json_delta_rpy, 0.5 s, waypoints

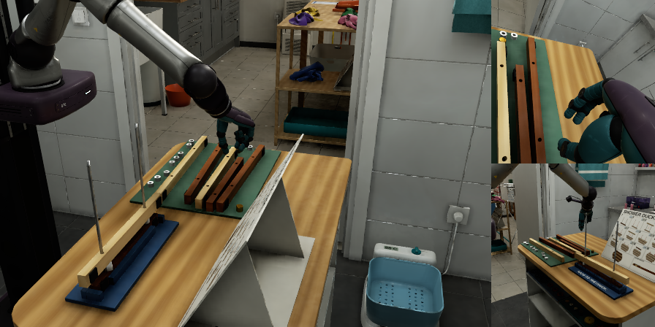R 640 -24 152, -7 5 -100, 57 82 0, 27, tips 15 26 124, 23 68 125, 6 68 125, -10 40 66, -22 39 60. Base. Camera 1011 -1160 689, -26 86 -44, 96 28 0

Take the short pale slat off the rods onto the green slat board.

{"arm": {"position": {"x": -28.9, "y": 200.5, "z": -51.6}, "rotation": {"roll": 0.4, "pitch": 0.9, "yaw": 16.9}, "grip": 0.27, "thumb": {"thumb_x": -0.7, "thumb_y": 0.6, "thumb_z": 0.0}, "index": {"index_x": 0.0, "index_y": 0.1, "index_z": 0.0}, "middle": {"middle_x": 0.0, "middle_y": 0.1, "middle_z": 0.0}, "ring": {"ring_x": 0.0, "ring_y": 0.1, "ring_z": -0.7}, "little": {"little_x": 0.1, "little_y": 0.0, "little_z": 0.1}}, "base": {"forward": 0.0, "left": 0.1, "turn_left": 0.0}}
